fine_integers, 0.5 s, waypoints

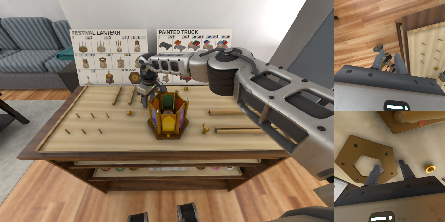R 585 5 25, 8 10 -99, -79 62 0, 54. L 291 425 195, 0 0 -100, 81 -58 0, 30. Base. Head -9 46. Camera 119 -13 428, 69 -11 -72, -16 -99 0
58502,479,2510,-13236,27242,816,5420,29145,42519,19458,27910,14348,28,2967,0,0,0,-1579,8002

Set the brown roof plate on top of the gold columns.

58477,412,3664,-13114,27304,785,2567,29196,42525,19426,27917,14355,4,2967,3,-1,0,-1576,8003
